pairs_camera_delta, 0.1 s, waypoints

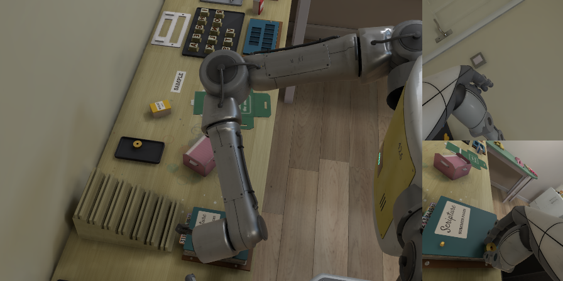R 53 257 1266, -1 65 76, 58 -62 54, 14, tips 16 34 134, 27 61 135, 9 67 135, -11 47 60. L -76 258 839, -67 -64 38, 74 -50 46, 104, tips 9 10 133, 25 -112 135, 6 -113 135, -11 -113 131. Base. Camera 1176, 1 -65 -76

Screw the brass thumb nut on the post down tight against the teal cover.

R: position x=+2 y=+2 z=+0 rotation rx=-0.3 ry=+0.5 rz=+0.6 grip=-14 thumb thumb_x=+1 thumb_y=+4 thumb_z=-1 index index_x=+0 index_y=-1 index_z=-1 middle middle_x=-1 middle_y=-3 middle_z=-1 ring ring_x=+0 ring_y=-1 ring_z=+0 | L: position x=+0 y=+0 z=+0 rotation rx=+0.0 ry=-0.1 rz=+0.0 | base forward=+1 left=+0 turn_left=+0.0
